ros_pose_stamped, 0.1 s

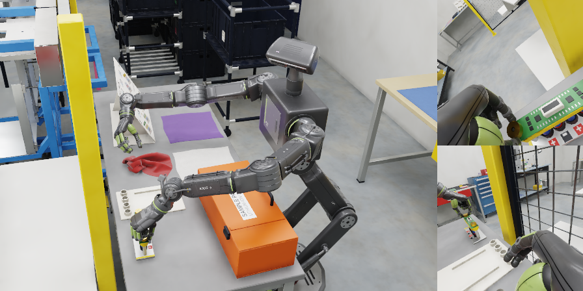R 637 -136 142, -39 64 -66, 79 60 12, 40, tips 15 19 125, 24 74 125, 7 74 125, -10 40 66, -22 39 59. L 663 339 94, 0 0 -100, -100 -4 0, 10, tips 12 -29 124, 18 -64 125, 6 -44 75, -10 -41 67, -21 -40 60. Base. Camera 758 1541 1257, -23 -80 -55, -97 25 3
right_pose: {position: {x: 0.6370, y: -0.1360, z: 0.1423}, orientation: {x: -0.383, y: -0.828, z: -0.228, w: 0.340}}
right_gripper: {position: 0.0398}
right_thumb: {thumb_x: 0.0148, thumb_y: 0.0192, thumb_z: 0.1247}
right_index: {index_x: 0.0237, index_y: 0.0739, index_z: 0.1253}
right_middle: {middle_x: 0.0065, middle_y: 0.0742, middle_z: 0.1252}
right_ring: {ring_x: -0.0096, ring_y: 0.0403, ring_z: 0.0657}
right_little: {little_x: -0.0215, little_y: 0.0385, little_z: 0.0593}
left_pose: {position: {x: 0.6634, y: 0.3387, z: 0.0936}, orientation: {x: 0.720, y: -0.694, z: -0.001, w: 0.001}}
left_gripper: {position: 0.0096}
left_thumb: {thumb_x: 0.0117, thumb_y: -0.0293, thumb_z: 0.1245}
left_index: {index_x: 0.0183, index_y: -0.0637, index_z: 0.1250}
left_middle: {middle_x: 0.0065, middle_y: -0.0439, middle_z: 0.0751}
left_ring: {ring_x: -0.0097, ring_y: -0.0411, ring_z: 0.0668}
left_little: {little_x: -0.0213, little_y: -0.0398, little_z: 0.0602}
base: {forward: 0.0000, left: 0.0000, turn_left: 0.000}

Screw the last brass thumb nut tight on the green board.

right_pose: {position: {x: 0.6370, y: -0.1359, z: 0.1423}, orientation: {x: -0.383, y: -0.828, z: -0.228, w: 0.340}}
right_gripper: {position: 0.0403}
right_thumb: {thumb_x: 0.0149, thumb_y: 0.0193, thumb_z: 0.1247}
right_middle: {middle_x: 0.0066, middle_y: 0.0744, middle_z: 0.1256}
right_ring: {ring_x: -0.0097, ring_y: 0.0403, ring_z: 0.0654}
right_little: {little_x: -0.0212, little_y: 0.0388, little_z: 0.0586}
left_pose: {position: {x: 0.6633, y: 0.3388, z: 0.0933}, orientation: {x: 0.720, y: -0.694, z: -0.001, w: 0.001}}
left_gripper: {position: 0.0000}
left_thumb: {thumb_x: 0.0071, thumb_y: -0.0408, thumb_z: 0.1224}
left_index: {index_x: 0.0234, index_y: -0.0532, index_z: 0.1221}
left_middle: {middle_x: 0.0064, middle_y: -0.0440, middle_z: 0.0743}
left_ring: {ring_x: -0.0097, ring_y: -0.0411, ring_z: 0.0661}
left_little: {little_x: -0.0211, little_y: -0.0398, little_z: 0.0603}
base: {forward: 0.0002, left: 0.0002, turn_left: 0.000}
